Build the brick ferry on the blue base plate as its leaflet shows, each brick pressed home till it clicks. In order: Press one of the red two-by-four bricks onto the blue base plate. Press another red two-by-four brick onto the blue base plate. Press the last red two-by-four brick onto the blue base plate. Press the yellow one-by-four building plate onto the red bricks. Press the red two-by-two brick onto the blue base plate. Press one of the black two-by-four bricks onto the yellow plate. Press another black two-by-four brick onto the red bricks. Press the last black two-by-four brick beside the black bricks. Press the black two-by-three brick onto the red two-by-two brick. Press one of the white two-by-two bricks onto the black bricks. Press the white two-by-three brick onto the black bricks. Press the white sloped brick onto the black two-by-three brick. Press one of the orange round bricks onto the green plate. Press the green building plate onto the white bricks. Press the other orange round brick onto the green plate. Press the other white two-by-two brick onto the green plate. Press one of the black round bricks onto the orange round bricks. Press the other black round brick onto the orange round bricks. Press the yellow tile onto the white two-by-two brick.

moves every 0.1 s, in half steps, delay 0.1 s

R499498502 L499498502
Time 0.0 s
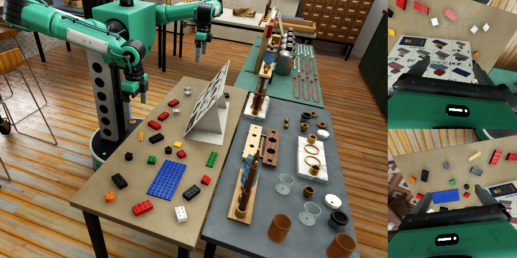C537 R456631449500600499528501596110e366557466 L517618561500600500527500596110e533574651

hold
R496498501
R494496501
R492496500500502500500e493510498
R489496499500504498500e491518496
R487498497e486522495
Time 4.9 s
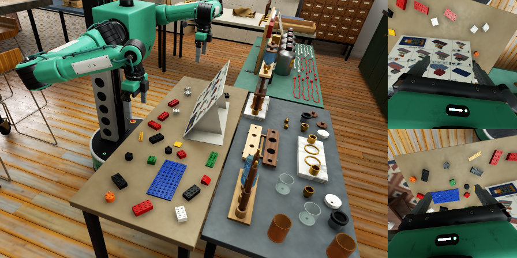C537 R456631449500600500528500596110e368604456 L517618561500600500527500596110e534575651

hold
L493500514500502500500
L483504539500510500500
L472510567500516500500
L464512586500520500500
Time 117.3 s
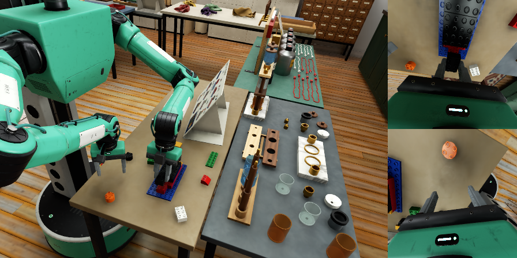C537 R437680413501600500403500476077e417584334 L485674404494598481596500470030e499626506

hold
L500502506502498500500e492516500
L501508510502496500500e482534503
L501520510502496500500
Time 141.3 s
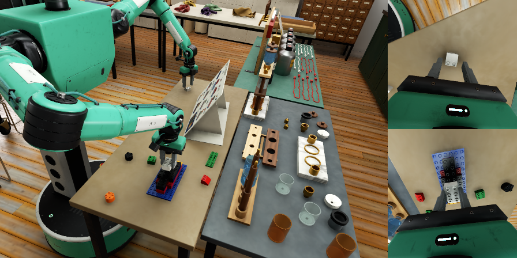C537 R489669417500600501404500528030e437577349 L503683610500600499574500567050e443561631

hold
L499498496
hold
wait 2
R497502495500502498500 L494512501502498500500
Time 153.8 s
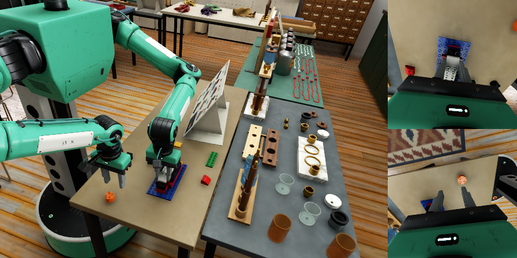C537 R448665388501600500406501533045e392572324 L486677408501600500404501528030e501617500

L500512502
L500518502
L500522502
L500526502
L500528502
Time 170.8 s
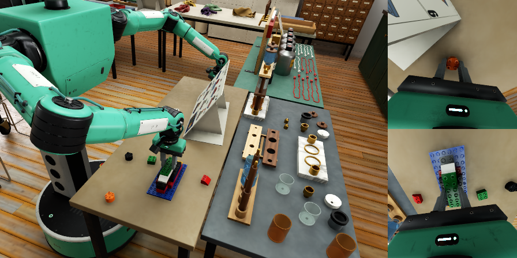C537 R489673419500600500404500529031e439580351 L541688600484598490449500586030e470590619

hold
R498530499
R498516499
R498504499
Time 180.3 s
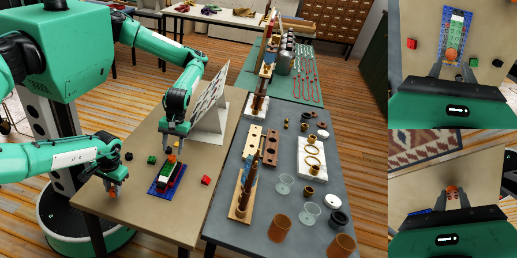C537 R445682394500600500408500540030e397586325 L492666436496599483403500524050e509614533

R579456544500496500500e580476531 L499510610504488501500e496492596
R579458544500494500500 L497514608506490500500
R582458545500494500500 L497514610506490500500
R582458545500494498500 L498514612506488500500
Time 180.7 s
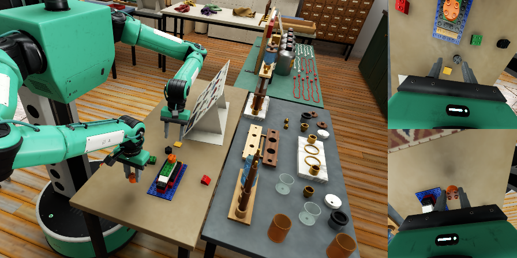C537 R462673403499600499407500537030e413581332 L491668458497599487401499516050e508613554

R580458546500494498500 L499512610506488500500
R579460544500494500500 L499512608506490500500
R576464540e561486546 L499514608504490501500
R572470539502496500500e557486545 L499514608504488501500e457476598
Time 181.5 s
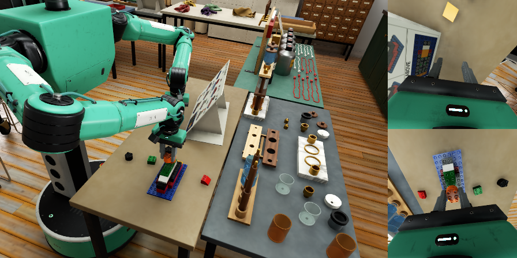C537 R489663418499600499405500530030e437577349 L491674504498600493400498499050e492605596

R500502498 L497514608506490499500
L496514606506490499500
L498514604506488499500
L500518597506490499500
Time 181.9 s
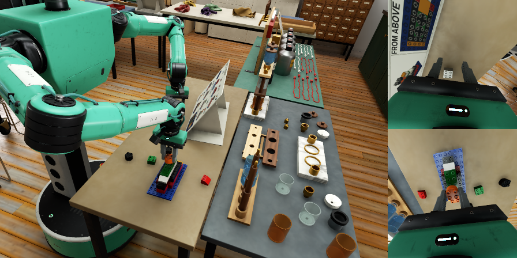C537 R490664418500600499405500530030e437578349 L490677526500600497400499492050e477597613

L498522575504492499500
L498528548504494499500
L498524523502496500500
hold
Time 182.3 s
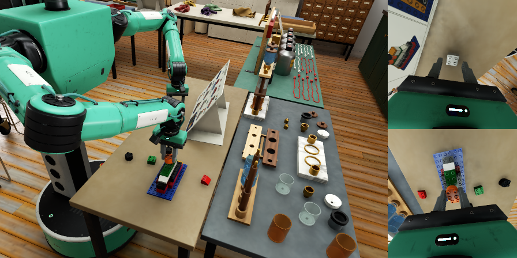C537 R490664418500600499405500530030e437578349 L490682540500600500401500486050e467591622

L498500500
L498498499
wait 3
R497498497 L497498497
L497498495
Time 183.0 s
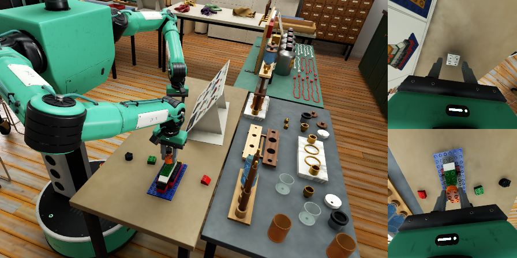C537 R490664418500600499405500530030e437578349 L490683541500600500401500486050e466591622

hold
hold
hold
R496512499 L498512499
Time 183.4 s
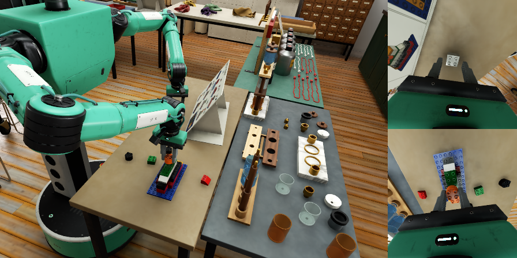C537 R489664418500600499405500530030e437578349 L490683540500600500401500486050e467591622

R496524501500502500500 L498526499502500500500
R497528503 L498526499
R499520504 L500516498500500500460
R499510504 L498506499500500500460
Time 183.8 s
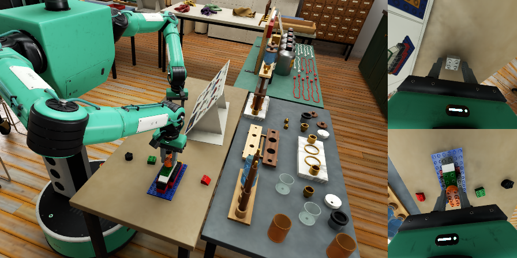C537 R489669418499600499405500531030e438581349 L490688540500600501401500486050e468593621

R499504502 L498500499500500500460
R498504500 L498498499500500500469
hold
R498502499
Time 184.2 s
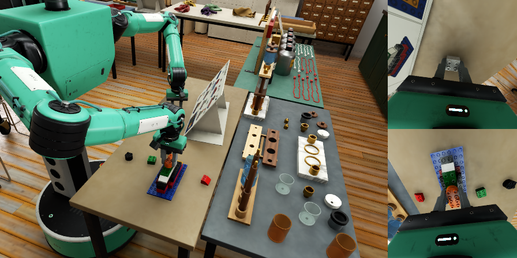C537 R489670419500600499405500531030e438582350 L490689540500600500401500486030e468594620

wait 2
R496502499
hold
R498504499
R498508499
R498512499
R498518499
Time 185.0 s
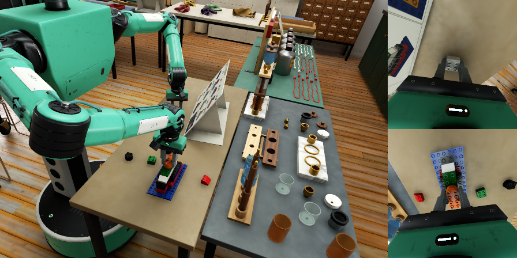C537 R489670419500600499405500531030e438582350 L490689540500600500401500486030e468594620

R498518499
R498516499
hold
R498508499
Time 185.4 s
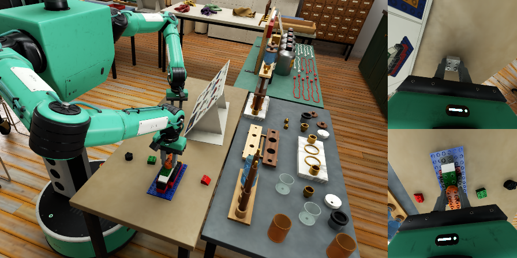C537 R489671419500600499405500531030e438583350 L490689540500600500401500486030e469594620

R498502499
hold
R498500499
hold
hold
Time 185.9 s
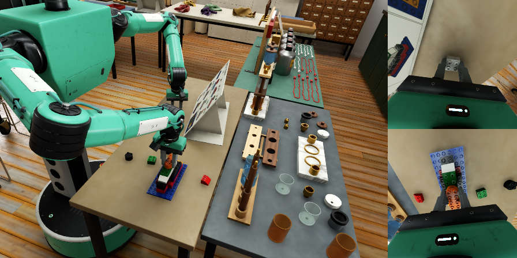C537 R489671419500600499405500531030e438583350 L490689540500600500401500486030e468594620

R498500499500500500515
hold
R498500499
hold
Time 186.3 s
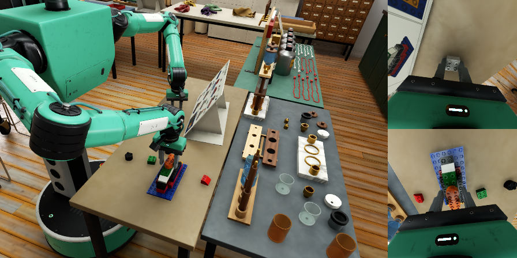C537 R489671419500600499405500531045e438583350 L490689540500600500401500486030e468594620

R498488499 L498492500
R498470499 L498480500
R487452491500506500500 L495468479500502500500
R467440477500518500500e470460473 L487462441500506500500e538518470
R446446460500524500500e450460457 L483462409500510500500e563534447
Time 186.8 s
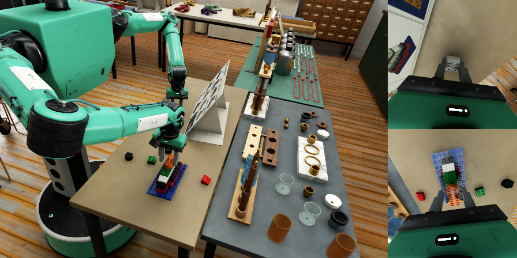C537 R489668419500600499405500531045e437580349 L490686540500600500401500486030e468593620

R428468446500526500500e433478449 L481468393500510500500
R416492439500528500500e419494442 L480474388500510500500
R416504439500528500500e416502445 L479476386500510500500
R414510439500528500500e413504450 L479476386500512500500
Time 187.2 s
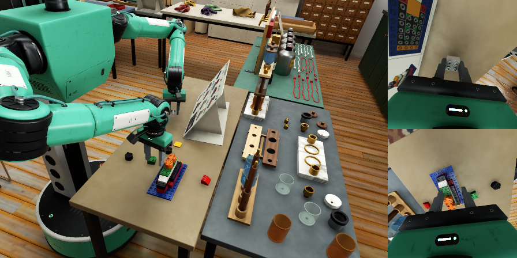C537 R475659408500600499413501549045e423575338 L486679518500600500400500493030e482602608

R414514439500528500500e408506453 L480478388500512500500
R419518440500526500500 L480478388500512500500
R424518445500524502500 L479478386500510500500
R437518454500520502500 L480478388500510498500
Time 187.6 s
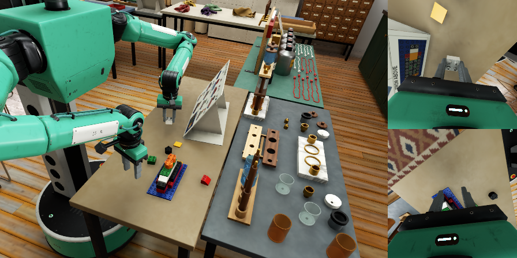C537 R459662395501600499425501566045e404576328 L483674495499600500400499501030e497611585

R452514465498516500500 L480478390500510498500
R468508479498510500500 L480478390498512500500
L480478390498512500500
L484478389498510500500
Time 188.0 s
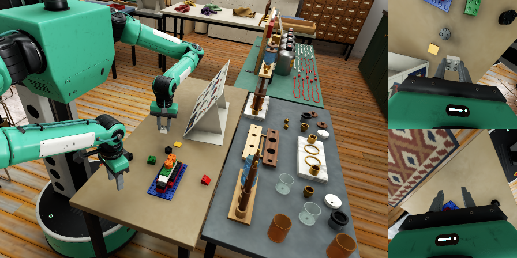C537 R448665388500600499433501574045e390578323 L479670471500600500400500509030e506616559

L488478389500510500500e512494377
L496478387500510498500
L505476389498510499500
L515476389498510500500
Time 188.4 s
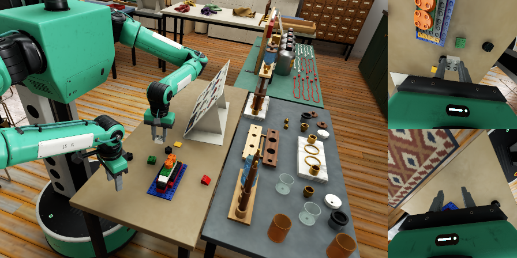C537 R448665387500600499433500574045e390578323 L477666447500600501401499516030e509615533

L526478392498512500500
L533482397498510499500
L534486400498510499500
L529496420498508499500
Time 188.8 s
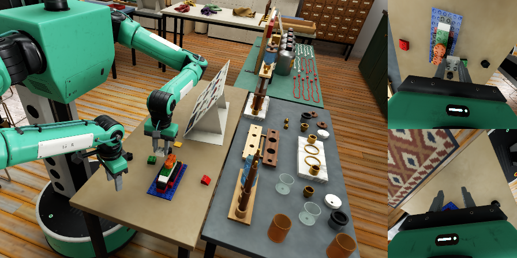C537 R448665387500600499433500574045e390578323 L482662424499600501403499524030e507611513

L520514449498506499500
L511522477
hold
hold
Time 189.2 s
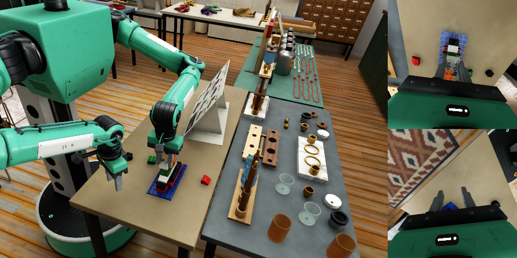C537 R448665387500600499433500574045e390578323 L487664411499600500404499528030e504610502

hold
L500498502
hold
hold
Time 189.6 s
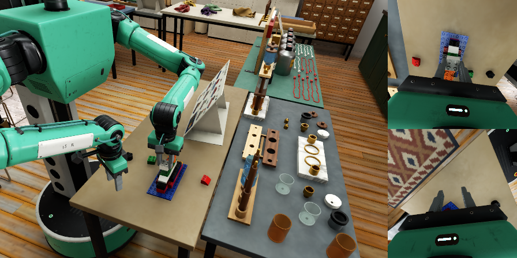C537 R448665387500600499433500574045e390578323 L487664411499600500404500528030e504610502

R499498504
hold
hold
hold
L497502505498502500500
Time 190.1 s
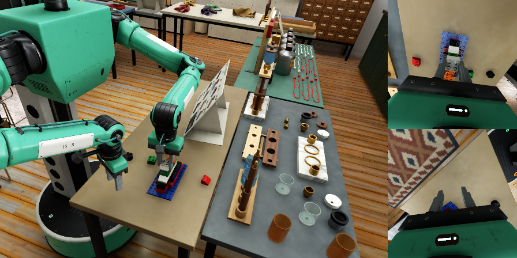C537 R448665388500600499433500574045e390578323 L487664411499600500404499528030e504610502

L497508505
L497516505
L499520504
L501520504
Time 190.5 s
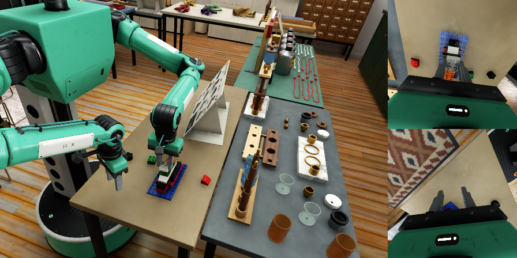C537 R448665388500600499433500574045e390578323 L487667412499600499404499529030e504612503

L501516506
L500512506
L500506506
L499502504
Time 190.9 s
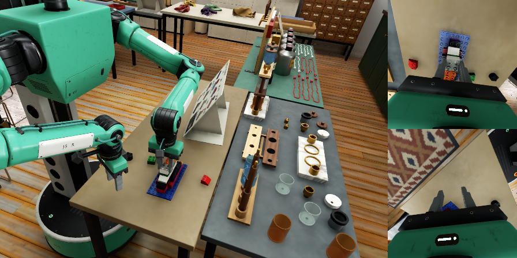C537 R448665388500600499433500574045e390578323 L487670412499600499404499529030e504613504

L499502502
L500502500
hold
L498502500
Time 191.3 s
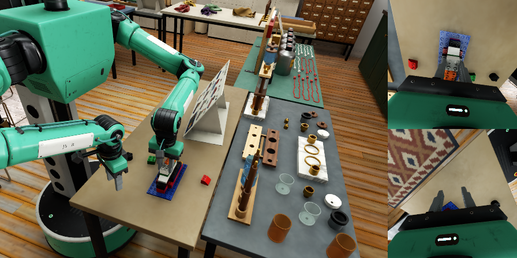C537 R448665388500600499433500574045e390578323 L487671412499600499404499529030e504614504

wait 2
L499504502
L499510502
L499516502
L499520502
L499520502
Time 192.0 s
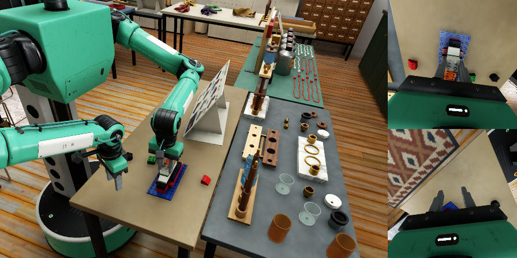C537 R448665388500600499433500574045e390578323 L487671412499600499404500529030e504614504

hold
hold
L499512502
L499504502
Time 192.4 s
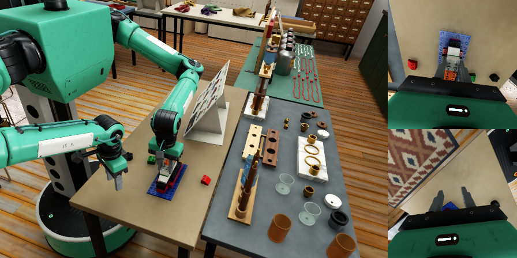C537 R448665388500600499433500574045e390578323 L487671412500600500404500529030e504614503

hold
hold
L498502500
hold
L498502500498500500515
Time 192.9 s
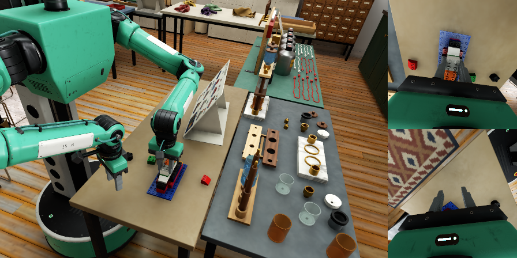C537 R448665388500600499433500574045e390578323 L487671412499600500404500529030e504614503

hold
hold
L499498502
R500498506500502500505 L499494502
R497504530500514500500 L499480502
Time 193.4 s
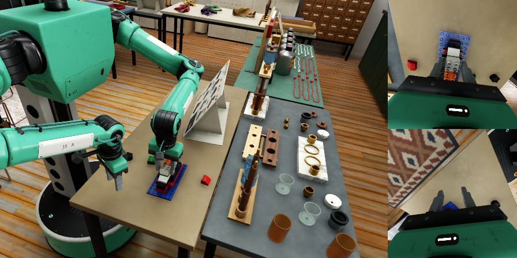C537 R448665387500600499433500574045e390578323 L487672412499600499404500529045e504614504

R498512556500528500500e551510512 L500462508
R497516575500536500500e569516520 L504444530
R497516579500538498500e572522525 L509438560
R496516580500538500500e571528527 L514454585500500502500
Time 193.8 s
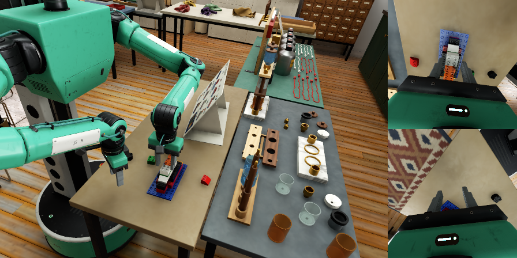C537 R447667397499600500447500585050e399580326 L487665414499600499404500529045e505611506

R496516580500538500500 L516474603
R496518580500538500500 L516492611
R496516580500540498500 L517496613
R496516580500540498500 L517500613
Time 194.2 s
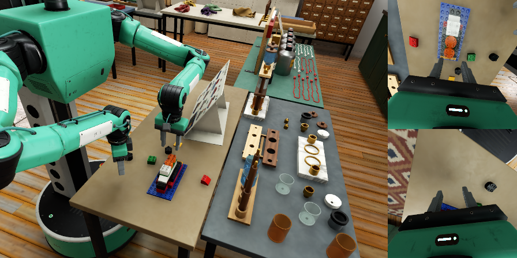C537 R447671413499600499471500596050e414587332 L490659434499600499404499529045e511608525

R495516578502538500500e561542544 L516502611
R497518577502538500500e560542549 L516502611
R497520577500538500500e559546555 L516502611
R495522578500538500500e554552556 L518504611
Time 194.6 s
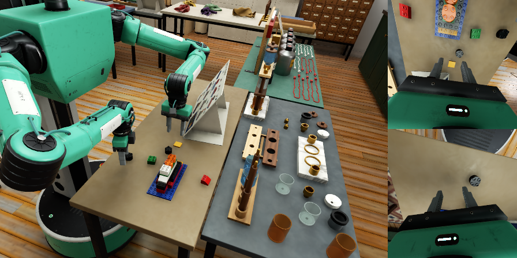C537 R446675429500600500500500600050e427596342 L494659457499600499404499529045e511608548

R494524574500538498500e545556557 L518506611
R495530555500532498500e530550546 L516508611
R496530534502522500500 L516508610
R498520515502512500500 L515510608
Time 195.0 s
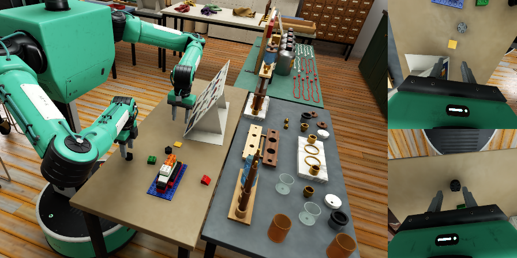C537 R445681443500600499525501597050e437607354 L497660480499600499404499529045e505605573

R497508505 L517510607500500500500
L515512608
L516512610
L514510604
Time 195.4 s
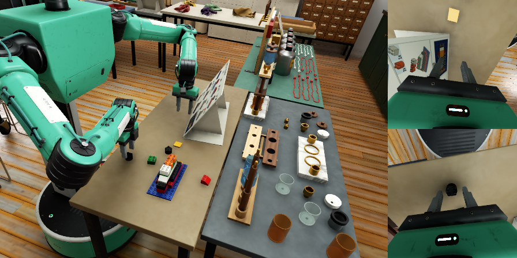C537 R445683446500600500531500595050e437610356 L501663503499600499404500529045e494600595

L514508594
L511508574
L508506554
L505502528
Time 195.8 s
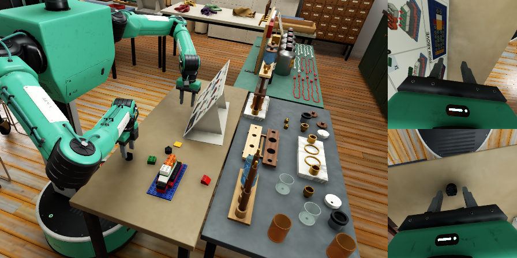C537 R445683446500600500530500595050e437610356 L503665523499600499404499529045e480595611

L500498508
L498498500500500500500
hold
hold
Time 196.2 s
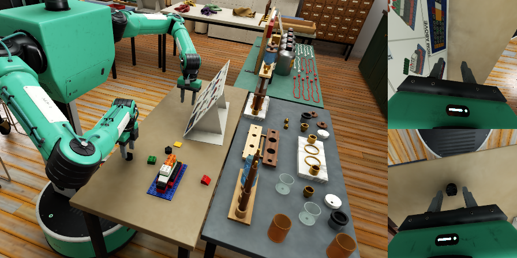C537 R445683445500600500530500595050e437610355 L504665527499600499404499529045e478593614

hold
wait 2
R497500497
hold
hold
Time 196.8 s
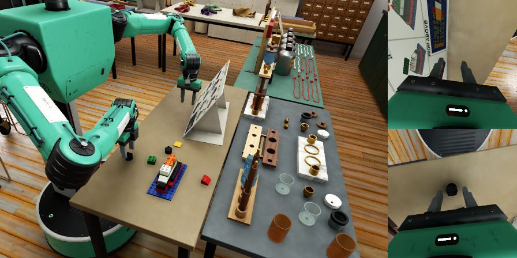C537 R445684445500600500530500595050e437610355 L504665527499600499404499529045e477593614

hold
R500514498500504500500
R501528496500506498500
R501528496500506498500
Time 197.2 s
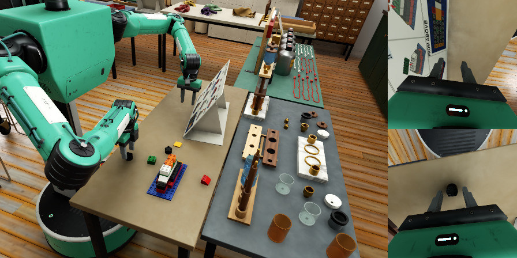C537 R445686445500600500532500595050e437610355 L504665527499600499404499529045e477593614

R500516498
hold
hold
R498500499500500500460
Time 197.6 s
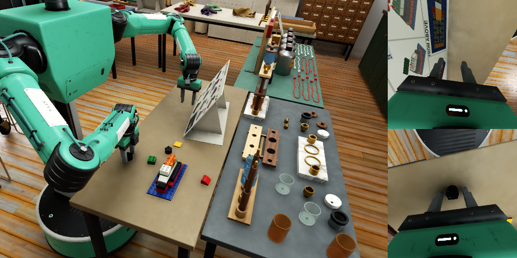C537 R446689445500600500534500594050e436613355 L504665527499600499404499529045e477593614

R498500499500500500460
R498500499500500500460
hold
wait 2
R498486499
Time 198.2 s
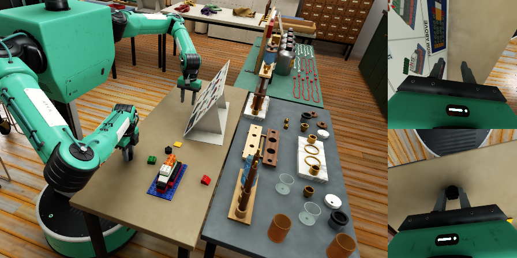C537 R446689445500600500534500594030e436613355 L504665527499600499404499529045e477593614

R500474498500496500500
R503462497500484500500
R509456496500470500500e516454496
R517456494500464500500e518446497
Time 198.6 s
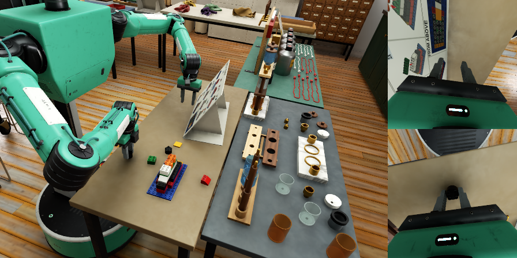C537 R446684444500600500529500596030e436610355 L504665527499600499404499529045e477593614

R524460490500462500500
R530466486500462500500
R535470483500462500500
R537472482500462500500
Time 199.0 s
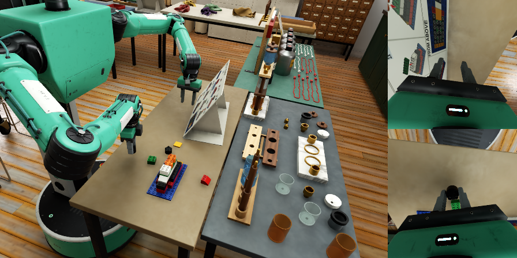C537 R451676443500600500502500600030e439600354 L504665527499600499404499529045e477593614

R539476484500462500500
R539478484500462500500
R541480481500462500500
R541482481500462500500
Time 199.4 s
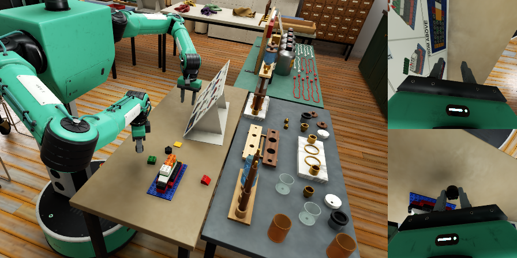C537 R459671439500600500475500597030e440593352 L504665527499600499404499529045e477593614

R541482481500462500500e501472498
R541482481500462500500e501472498
R541482481500462500500e501474498 L498498499
R539482482500462500500e502478500 L498498499
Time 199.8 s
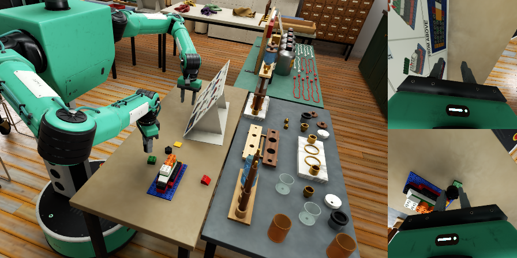C537 R468667436500600500449500586030e440587352 L504665527499600499404499529045e477593614

R541480481500462498500
R541480483500462498500
R541482483500462500500
R543482481500462500500
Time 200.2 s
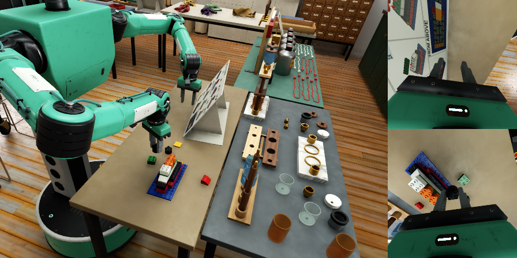C537 R477664432500600500428500569030e440583352 L504665527499600499404499529045e478593614

R541484481500462500500
R541488481500462500500
R539492484500462500500
R531504486500468498500e505496505
